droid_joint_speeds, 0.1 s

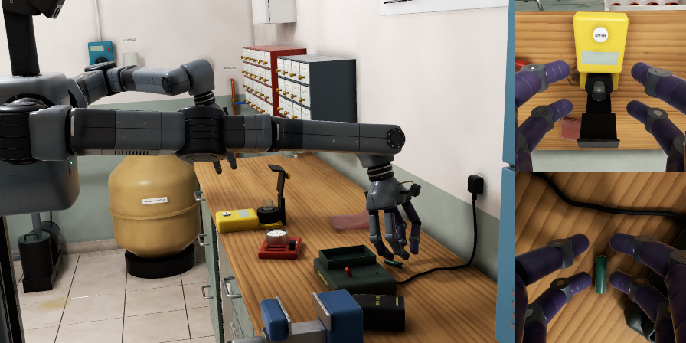R joints 87 6 -114 14 -82 73 -24, 876 -209 43, 17 -23 -96, -82 -57 -1, 20, tips 22 -20 175, 22 19 175, -22 19 175, -22 -20 175. L joints 113 75 -106 140 87 -84 -28, 519 230 199, 22 -1 -97, 4 100 0, 59, tips 22 39 176, 22 -39 176, -22 -39 176, -22 40 176. Torso joints 650. Camera 322 -1485 578, 16 96 -23, 98 -18 -5

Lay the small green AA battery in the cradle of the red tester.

[-0.04, 0.04, -0.04, 0.09, -0.05, -0.12, 0.11, 0.85, 0.000, 0.000, 0.000, 0.000, 0.000, 0.000, 0.000, 0.000, 0.000, 0.000, 0.000, 0.000, 0.00, -0.01, 0.00, 0.00, 0.00, 0.00, 0.01, 0.61, 0.000, 0.000, 0.000, 0.000, 0.000, 0.000, 0.000, 0.000, 0.000, 0.000, 0.000, 0.000, 0.000]
